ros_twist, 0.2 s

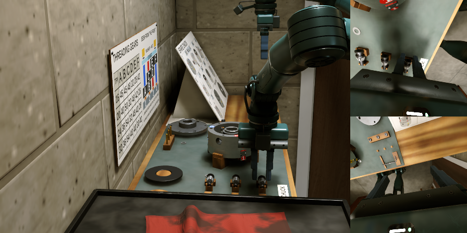R 378 -341 244, -1 0 -100, -1 -100 0, 110. L 385 144 37, 0 0 -100, -100 -2 0, 21. Base. Camera 406 1196 505, 16 -94 -30, -99 -16 -3

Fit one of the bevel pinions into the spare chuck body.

right_twist: {linear: {x: 0.000, y: 0.000, z: 0.000}, angular: {x: 0.00, y: 0.00, z: 0.00}}
right_gripper: {position: 0.110}
left_twist: {linear: {x: 0.000, y: 0.000, z: 0.000}, angular: {x: 0.00, y: 0.00, z: 0.00}}
left_gripper: {position: 0.011}
cmd_vel: {linear: {x: 0.000, y: 0.000}, angular: {z: 0.00}}
